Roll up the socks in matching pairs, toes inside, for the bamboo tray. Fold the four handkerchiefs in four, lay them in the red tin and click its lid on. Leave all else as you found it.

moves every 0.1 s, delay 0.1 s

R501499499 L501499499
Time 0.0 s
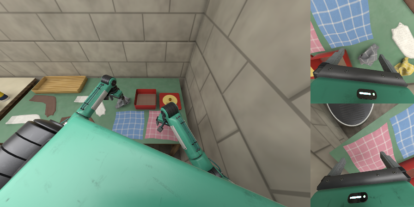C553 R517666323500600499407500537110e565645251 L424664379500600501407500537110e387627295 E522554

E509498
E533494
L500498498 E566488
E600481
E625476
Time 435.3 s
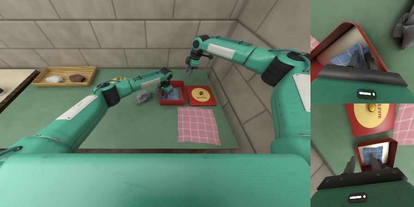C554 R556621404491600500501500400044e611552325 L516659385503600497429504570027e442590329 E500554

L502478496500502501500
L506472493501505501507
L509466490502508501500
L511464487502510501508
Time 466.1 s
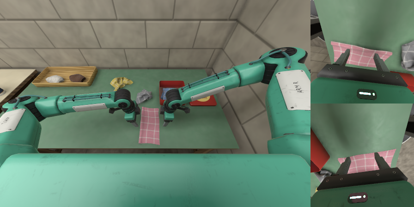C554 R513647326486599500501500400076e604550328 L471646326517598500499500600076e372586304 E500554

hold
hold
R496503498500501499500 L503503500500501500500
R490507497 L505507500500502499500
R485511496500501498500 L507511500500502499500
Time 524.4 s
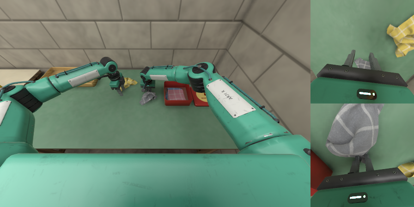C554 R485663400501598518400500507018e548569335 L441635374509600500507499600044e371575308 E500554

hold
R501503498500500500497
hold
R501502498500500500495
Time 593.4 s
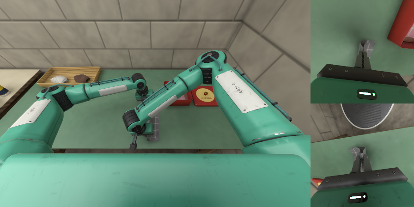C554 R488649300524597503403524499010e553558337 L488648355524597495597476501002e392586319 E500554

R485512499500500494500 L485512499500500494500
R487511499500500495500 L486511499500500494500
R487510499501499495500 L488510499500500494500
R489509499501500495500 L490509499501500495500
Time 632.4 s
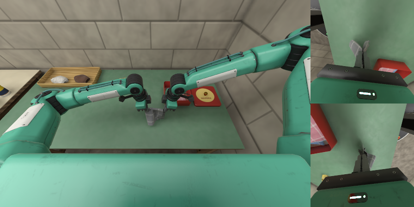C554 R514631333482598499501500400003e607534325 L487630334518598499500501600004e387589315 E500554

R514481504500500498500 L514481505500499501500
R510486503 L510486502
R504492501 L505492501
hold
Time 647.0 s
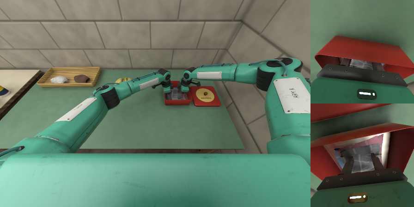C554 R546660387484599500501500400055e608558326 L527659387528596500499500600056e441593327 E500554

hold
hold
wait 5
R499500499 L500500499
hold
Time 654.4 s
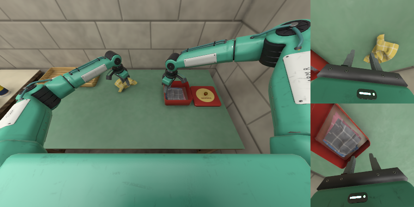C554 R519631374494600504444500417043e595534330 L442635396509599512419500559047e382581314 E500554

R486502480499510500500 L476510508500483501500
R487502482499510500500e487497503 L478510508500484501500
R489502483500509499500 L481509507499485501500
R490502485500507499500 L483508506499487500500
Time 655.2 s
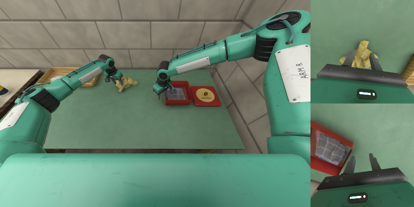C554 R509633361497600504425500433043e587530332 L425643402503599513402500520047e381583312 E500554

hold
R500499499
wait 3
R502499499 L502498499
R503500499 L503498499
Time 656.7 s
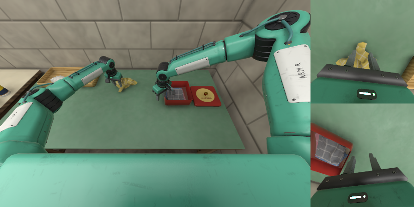C554 R508634360497600504424501435043e586530332 L423648402502600510402500520038e382585313 E500554

L498517497497503501500
L499515498e508503504
L500512499
L500510499
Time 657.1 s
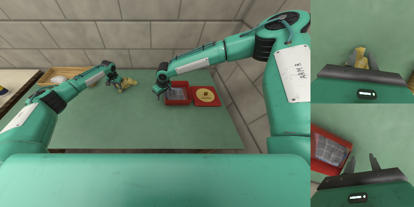C554 R508634360497600504424501435043e586530332 L422656402501600505403500524034e385587314 E500554

L500510499
L500508499
L501504500
L501503499
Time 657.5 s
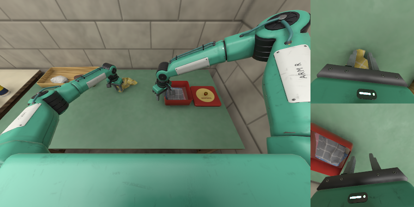C554 R508634360497600504424501435043e586530332 L421660402501600505403500524034e386588314 E500554

hold
L500499499
hold
hold
hold
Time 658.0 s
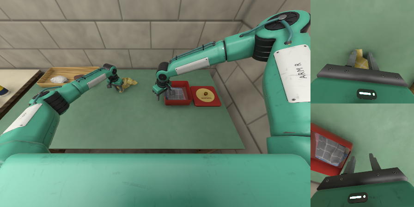C554 R508634360497600504424501435043e586530332 L421661402501600505403500524034e386589314 E500554

hold
L501501499
L501502499
L500502499
L500501499
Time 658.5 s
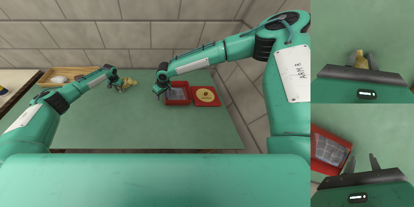C554 R508634360497600504424501435043e586530332 L421662402501600505403500524035e387589314 E500554

L501502499
hold
hold
R500499500 L501502498500500500496
L502502498
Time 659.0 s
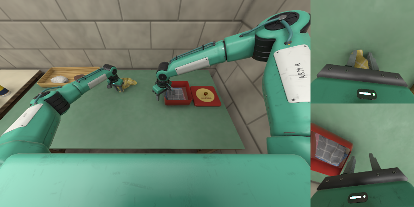C554 R508634360497600504424501435043e586530332 L421662402502600505403500524034e387589314 E500554

L502502498500500501494
L503502498
L503502498500501501496
L503502498
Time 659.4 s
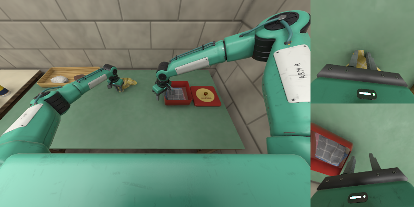C554 R508634360497600504424501435043e586530332 L422662402501600505403500524026e387589314 E500554

L503502498500500500496
L504502497
L503502497500500500497
L503502497
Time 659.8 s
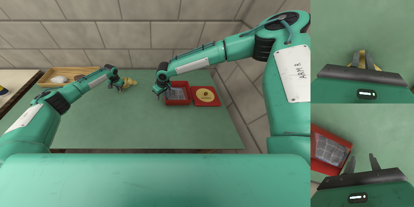C554 R508634360497600504424501435043e586530332 L423662402502600506403500525018e387590314 E500554

L503502498499500500496
L503502498
L503502498500500501494
L504502497500500501494
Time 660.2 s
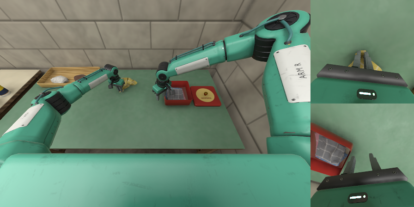C554 R508634360497600504424501435043e586530332 L424662402502600505403501525011e387590315 E500554

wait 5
L502503498
hold
L502502498
hold
hold
L501499498
L502498498
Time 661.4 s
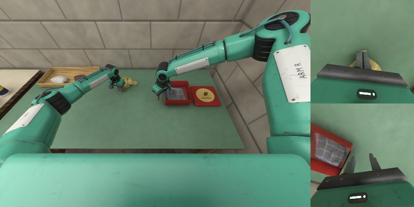C554 R508634360497600504424501435043e586530332 L424662402501600505403500525003e388590315 E500554

L502496498
L501494497
L500493498
L500494498
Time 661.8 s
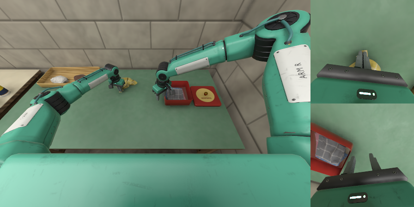C554 R508634360497600504424501435043e586530332 L425661401501600505403500525002e387589314 E500554

hold
hold
hold
L501497499500500499510
L502495499500500499521
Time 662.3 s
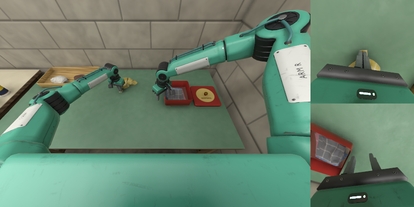C554 R508634360497600504424501435043e586530332 L425660401501600505403500525002e386589314 E500554

L502493500
L502493500501500500511
L502492500
L502492500500500500512
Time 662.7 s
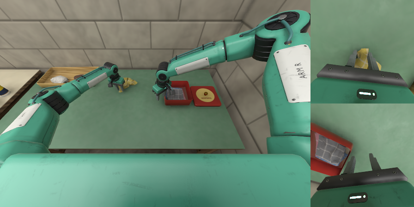C554 R508634360497600504424501435043e586530332 L425658401502600505403501525034e386588314 E500554

L502493500
L502495499
hold
L500498499
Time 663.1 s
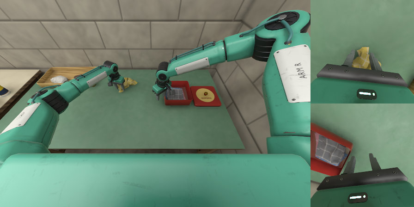C554 R508634360497600504424501435043e586530332 L426656401502600505403501525046e386588314 E500554

hold
hold
L501501500500497501495
L501503502500493501490
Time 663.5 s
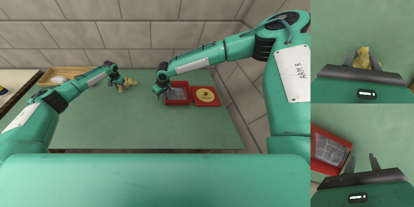C554 R508634360497600504424501435043e586530332 L426655401502600505403501525046e386587314 E500554

L501505502500492501500
L501505502501493501500
L501506501
L501507500500498500500
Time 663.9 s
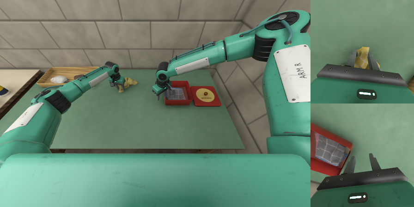C554 R508634360497600504424501435043e586530332 L426658402500600506401499514036e388588315 E500554

L501507499
L501505499
L500503498
hold
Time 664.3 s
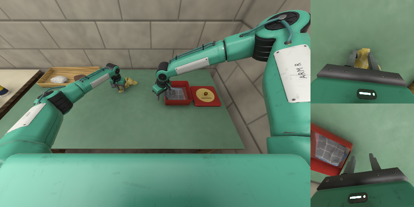C554 R508634360497600504424501435043e586530332 L426661403500600505401500513036e389590315 E500554

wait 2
L501499499
L501500499
L501502499
L500503499
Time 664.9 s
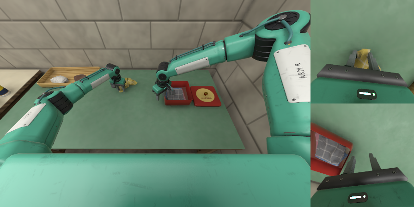C554 R508634360497600504424501435043e586530332 L426662403500600505401500513036e389590315 E500554

L500502499
L500503499
L500503499500500500495
hold
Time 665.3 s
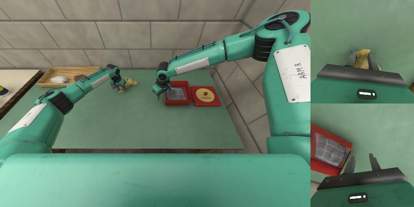C554 R508634360497600504424501435043e586530332 L426662403500600505401499513036e390591316 E500554

L501503499
hold
L501502499500500500495
hold
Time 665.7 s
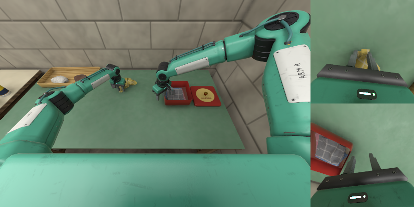C554 R508634360497600504424501435043e586530332 L426662403500600505401499513027e390591316 E500554

hold
hold
L501502499501501500495
hold
L501502498500500499497
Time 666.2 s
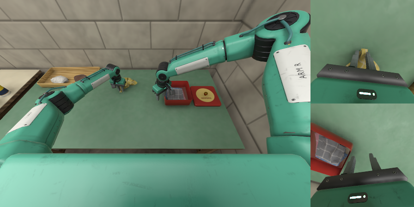C554 R508634360497600504424501435043e586530332 L426662403500600506401499513022e390590316 E500554

hold
L501503498500500500496
hold
hold
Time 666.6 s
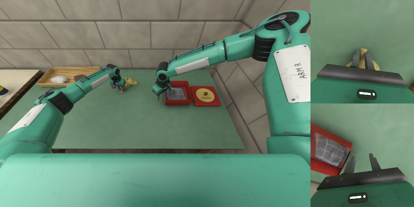C554 R508634360497600504424501435043e586530332 L426662403500600506401500513017e390591315 E500554

hold
L501502498500500500494
hold
hold
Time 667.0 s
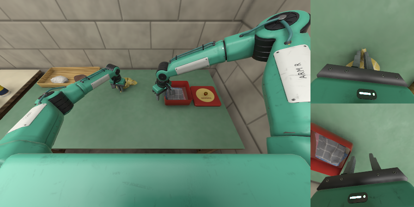C554 R508634360497600504424501435043e586530332 L426662403500600506401499514012e390591315 E500554

L501503498
L501503498499500499494
L501503498499500499494
L501503499500500500500
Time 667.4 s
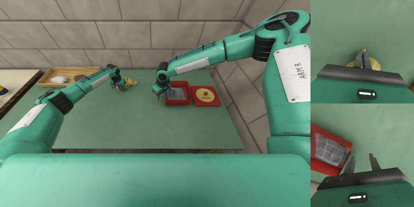C554 R508634360497600504424501435043e586530332 L426662403500600506401500513005e390591316 E500554

hold
L501502498
L501502498500500500490
hold
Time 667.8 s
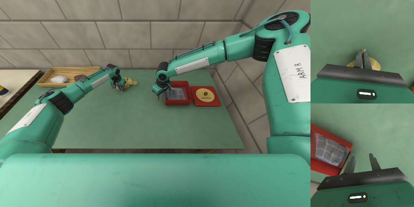C554 R508634360497600504424501435043e586530332 L426662403500600506401499514004e390591316 E500554

L500503498
hold
hold
L500502499
hold
L500503499
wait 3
L500500495
L500496491
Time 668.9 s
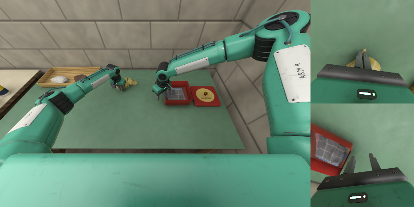C554 R508634360497600504424501435043e586530332 L426662403500600506401499513004e390591316 E500554

L500493488
L501489486499500499500
L501489487
L501492490
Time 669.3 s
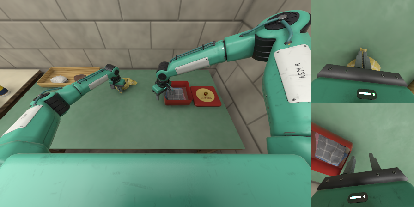C554 R508634360497600504424501435043e586530332 L426660399500600505401500513003e386590313 E500554

L501496494
hold
hold
hold
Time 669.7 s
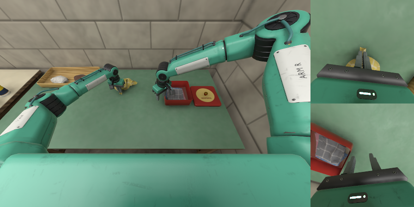C554 R508634360497600504424501435043e586530332 L426658396501600505401500513003e383590311 E500554

R501500498500499500500 L503498493500501500500
R501500497500497500500 L505497485501503500500
R500500496500496500500 L506497478501504500500
R500500495500495500500 L507497474500505500500
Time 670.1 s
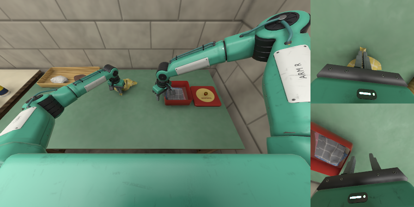C554 R508634359497600504426501433043e586530332 L427657393501600506401500516003e382590310 E500554

R500501495500494500500 L508497471500506500500
R500501495500494501500 L509497468500507500500
R500501494500494501500 L509497466500508499500e485498487
R500501494500493500500 L509497465500508499500
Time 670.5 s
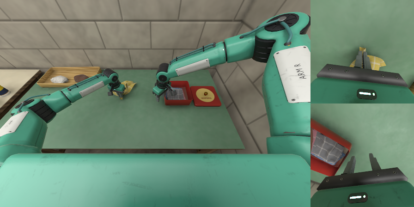C554 R508635358496600504432500427043e587531332 L430657380501600506403500525003e375591304 E500554

R499501494500493500500 L509497464500508500500
R499502494500493500500 L510498464500508500500
R500502495500493500500 L509498466500508500500
R500502495500494500500 L508498467500507500500
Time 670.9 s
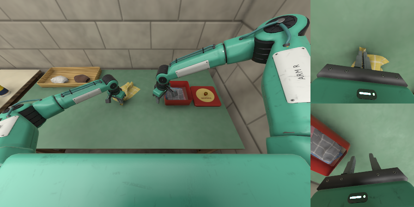C554 R507636356496600503440500420043e587532332 L434656366502600506407500536003e369590298 E500554

R499502494500494501500 L508499467500507500500
R498502493500494501500 L507499467501508499500
R497503492500494500500 L507499466501508499500
R495503492500494500500 L507499465500508499500e490497489
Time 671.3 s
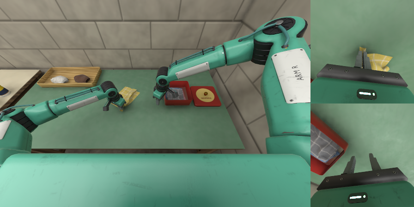C554 R506637353495600502447499415043e587533332 L437656352504600507411500546003e364590292 E500554

R494504492500494500500e493502502 L507499464500508500500e491496490
R495505492501494501500 L507499464501508500500
R494505492501494501500 L507499464501508499500
R494505491500494500500 L507499465500508499500
